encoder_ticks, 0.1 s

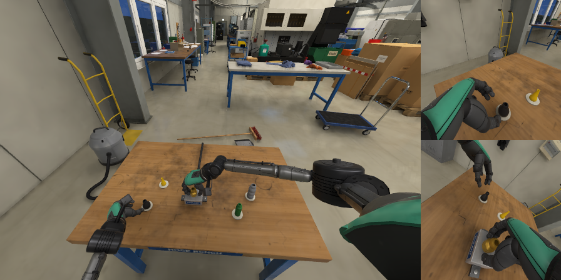R joints 54 40 -80 87 71 -38 -16, 479 -76 818, 0 -1 -100, 51 86 -1, 34, tips 15 22 125, 23 71 125, 6 71 125, -10 40 65, -21 39 59. L joints -9 12 -14 107 -16 -47 86, 479 168 828, 45 -43 -78, -70 -72 0, 43, tips 15 -18 124, 24 -76 125, 7 -76 125, -10 -40 66, -22 -39 60. Torso joints 345. Camera 100 -27 1415, 75 -25 -61, -30 -95 1
2659,2505,1134,3039,2855,1621,1862,34,15,22,125,23,71,125,6,71,125,-10,40,65,-21,39,59,1946,2189,1888,3268,1868,1514,3021,43,15,-18,124,24,-76,125,7,-76,125,-10,-40,66,-22,-39,60,345

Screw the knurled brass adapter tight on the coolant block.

2676,2454,1159,2920,3111,1517,1444,34,15,22,125,23,71,125,6,70,125,-10,40,66,-21,39,60,1947,2190,1888,3268,1869,1514,3021,43,15,-18,124,24,-75,125,6,-75,125,-10,-41,66,-21,-39,60,345
